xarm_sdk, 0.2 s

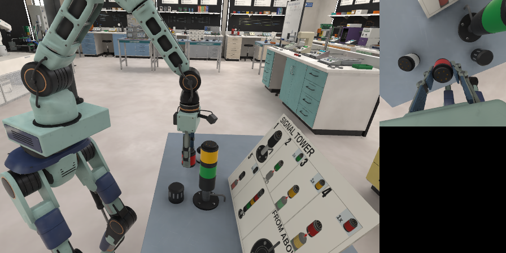R 447 187 78, 1 1 -100, 28 -96 0, 49. Base. Camera 772 -422 524, -42 80 -43, 88 48 3
arm.set_servo_cartesian([447.4, 187.2, 77.8, -179.8, -0.5, 16.5])
arm.set_gripper_position(299)
base.move(0.0, 0.0, 0.0)

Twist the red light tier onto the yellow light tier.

arm.set_servo_cartesian([451.7, 184.5, 126.4, -179.9, -0.5, 22.8])
arm.set_gripper_position(231)
base.move(-0.1, 0.0, 0.0)
